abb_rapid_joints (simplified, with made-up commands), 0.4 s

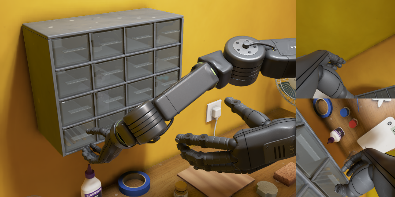R joints 91 1 -114 47 -125 69 94, 744 -123 341, 84 -54 -5, -5 3 -100, 28, tips 12 19 104, 17 59 105, 1 59 106, -11 58 102, -23 58 92. L joints 45 57 -26 140 34 -70 151, 514 166 549, 63 -77 -5, -72 -61 32, 81, tips 13 10 103, 18 -89 104, 3 -89 105, -11 -90 102, -24 -88 86. Torso joints 870. Camera 587 577 769, 2 -91 -41, -100 -2 0
T_ROB_R: MoveAbsJ [91.1,1.3,-114.2,46.8,-125.0,68.6,94.1], v10, fine, tool0;
T_ROB_R: g_MoveTo 28.0;
T_ROB_R: Set_thumb [12.4,18.9,104.5];
T_ROB_R: Set_index [17.4,59.4,105.3];
T_ROB_R: Set_middle [1.1,59.4,105.6];
T_ROB_R: Set_ring [-11.2,58.2,102.3];
T_ROB_R: Set_little [-23.4,58.1,91.8];
T_ROB_L: MoveAbsJ [44.9,57.2,-26.0,139.7,34.0,-69.7,150.8], v10, fine, tool0;
T_ROB_L: g_MoveTo 80.6;
T_ROB_L: Set_thumb [12.6,10.3,103.3];
T_ROB_L: Set_index [17.8,-89.0,104.3];
T_ROB_L: Set_middle [3.3,-89.5,105.3];
T_ROB_L: Set_ring [-10.6,-90.1,102.1];
T_ROB_L: Set_little [-23.7,-87.9,85.7];
Set_torso [870.3];

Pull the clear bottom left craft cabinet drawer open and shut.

T_ROB_R: MoveAbsJ [92.8,-1.1,-113.9,57.1,-125.9,77.0,103.1], v200, fine, tool0;
T_ROB_R: g_MoveTo 33.9;
T_ROB_R: Set_thumb [12.6,16.5,104.4];
T_ROB_R: Set_index [17.4,62.2,105.5];
T_ROB_R: Set_middle [2.9,62.7,105.3];
T_ROB_R: Set_ring [-10.7,62.6,102.2];
T_ROB_R: Set_little [-23.4,63.5,91.8];
T_ROB_L: MoveAbsJ [44.9,57.1,-26.1,139.6,34.0,-69.8,150.7], v10, fine, tool0;
